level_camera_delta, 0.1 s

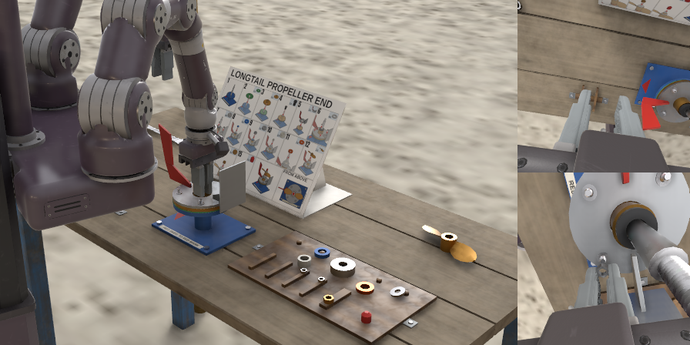R -128 815 1672, 0 100 1, 71 0 71, 12. L -243 637 1973, 0 100 0, 71 0 -71, 30. Base. Camera 945, 0 42 91, 100 0 0

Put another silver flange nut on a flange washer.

R500516500500500500488 L500500501 B500500500
